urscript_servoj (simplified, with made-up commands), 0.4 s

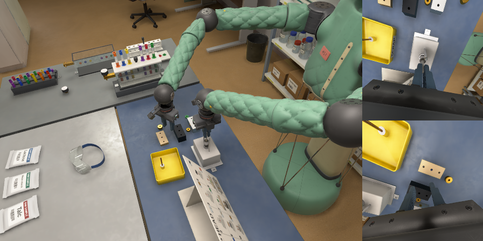R joints 91 25 -103 78 93 -77 14, 913 -67 907, 1 0 -100, 63 -78 1, 36. L joints 111 30 -123 103 103 -65 -20, 768 86 964, 0 0 -100, -100 -7 0, 5. Torso joints 677. Camera 1017 800 1863, -13 -67 -73, -96 26 -6
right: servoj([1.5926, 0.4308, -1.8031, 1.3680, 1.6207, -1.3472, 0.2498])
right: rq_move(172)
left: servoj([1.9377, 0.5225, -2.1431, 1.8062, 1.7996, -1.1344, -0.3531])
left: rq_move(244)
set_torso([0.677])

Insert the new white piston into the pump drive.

right: servoj([1.6147, 0.5333, -1.8320, 1.5744, 1.5977, -1.3249, 0.6589])
left: servoj([1.9384, 0.5225, -2.1421, 1.8055, 1.8009, -1.1362, -0.3539])
left: rq_move(255)
set_torso([0.676])
